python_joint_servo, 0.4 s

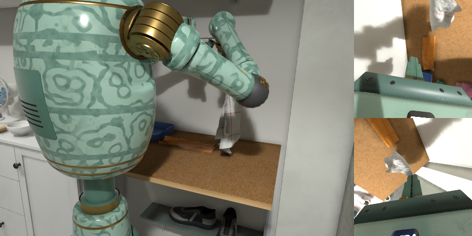R joints 58 23 -37 114 145 165 63, 500 -161 341, 47 1 -88, 88 1 47, 2. L joints 72 5 -58 98 101 -149 38, 499 -3 342, 47 0 -88, -88 0 -47, 0. Torso joints 459. Base. Camera -372 -694 440, 70 67 -25, 69 -72 1
right.servo_j([1.015, 0.407, -0.639, 1.992, 2.527, 2.878, 1.107])
right.gripper.move(0.002)
left.servo_j([1.258, 0.082, -1.007, 1.703, 1.764, -2.600, 0.667])
left.gripper.move(0.000)
torso.move(0.459)
base.move(0.000, 0.000, 0.000)

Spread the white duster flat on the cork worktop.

right.servo_j([1.011, 0.405, -0.634, 1.988, 2.528, 2.873, 1.104])
right.gripper.move(0.003)
left.servo_j([1.256, 0.078, -1.004, 1.696, 1.757, -2.598, 0.659])
base.move(-0.048, -0.013, 0.126)
